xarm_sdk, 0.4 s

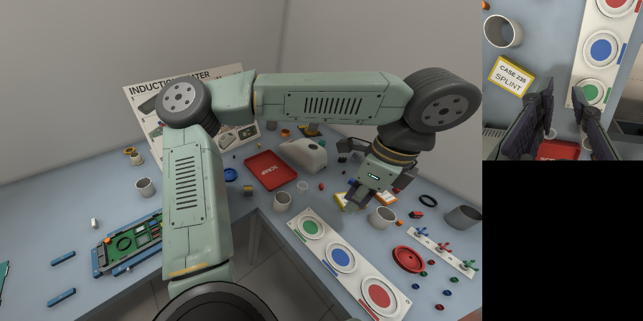R 374 -349 112, 0 1 -100, -41 91 1, 23. Base. Camera 234 -27 467, 69 -24 -68, -32 -95 0
arm.set_servo_cartesian([374.5, -348.6, 112.4, 179.4, -0.1, -155.5])
arm.set_gripper_position(161)
base.move(0.0, 0.0, 0.0)

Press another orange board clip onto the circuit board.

arm.set_servo_cartesian([333.1, -461.9, 108.8, 179.8, -0.1, -153.3])
base.move(-0.1, -0.1, 0.0)
